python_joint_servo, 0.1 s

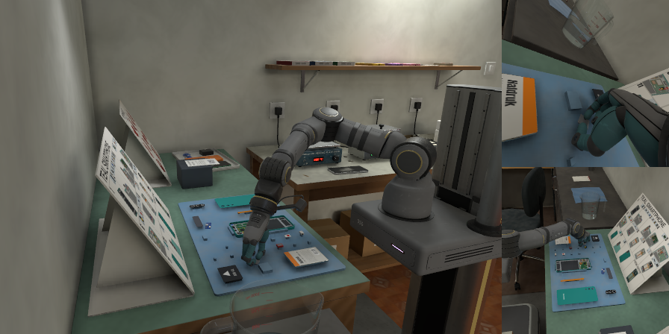R joints 55 73 78 102 -80 37 7, 551 81 2, 2 2 -100, 77 64 3, 2, tips 15 28 88, 16 50 89, 6 36 61. Torso joints 526. Base. Camera 804 749 452, -32 -90 -30, -94 33 1
arm.servo_j([0.957, 1.281, 1.370, 1.785, -1.404, 0.651, 0.126])
arm.gripper.move(0.002)
arm.move_thumb(0.015, 0.028, 0.088)
arm.move_index(0.016, 0.050, 0.089)
arm.move_middle(0.006, 0.036, 0.061)
torso.move(0.526)
base.move(0.000, 0.000, 0.000)

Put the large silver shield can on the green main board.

arm.gripper.move(0.010)
arm.move_thumb(0.015, 0.023, 0.090)
arm.move_index(0.014, 0.057, 0.091)
arm.move_middle(0.006, 0.036, 0.063)
